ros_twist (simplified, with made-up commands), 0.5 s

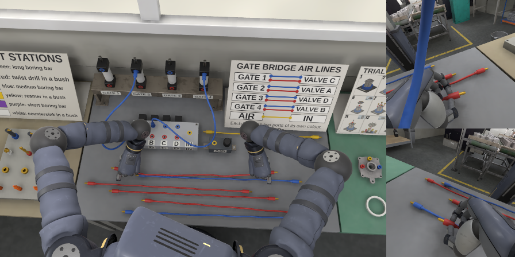R 416 -321 29, 4 -40 -92, -100 -7 -1, 0, tips 18 38 105, 18 61 107, 6 45 62, -10 43 56, -22 42 51. L 396 254 26, 0 41 -91, 100 0 0, 2, tips 18 -34 106, 20 -57 108, 7 -45 62, -10 -43 55, -22 -42 51. Base. Camera 82 -48 1191, 40 2 -92, 5 -100 0

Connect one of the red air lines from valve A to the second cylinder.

right_twist: {linear: {x: 0.003, y: 0.062, z: 0.178}, angular: {x: 0.37, y: -0.34, z: -0.38}}
right_gripper: {position: 0.000}
right_thumb: {thumb_x: 0.000, thumb_y: 0.002, thumb_z: -0.001}
right_index: {index_x: 0.000, index_y: -0.002, index_z: -0.001}
right_middle: {middle_x: 0.000, middle_y: 0.000, middle_z: 0.000}
right_ring: {ring_x: 0.000, ring_y: 0.000, ring_z: 0.000}
right_little: {little_x: 0.000, little_y: 0.000, little_z: 0.000}
left_twist: {linear: {x: -0.116, y: -0.023, z: 0.123}, angular: {x: -0.15, y: -0.13, z: -0.31}}
left_gripper: {position: 0.000}
left_thumb: {thumb_x: 0.002, thumb_y: -0.002, thumb_z: -0.002}
left_index: {index_x: 0.000, index_y: 0.002, index_z: -0.002}
left_middle: {middle_x: 0.000, middle_y: 0.000, middle_z: 0.000}
left_ring: {ring_x: 0.000, ring_y: 0.000, ring_z: 0.000}
left_little: {little_x: 0.000, little_y: 0.000, little_z: 0.000}
cmd_vel: {linear: {x: 0.000, y: 0.000}, angular: {z: 0.000}}
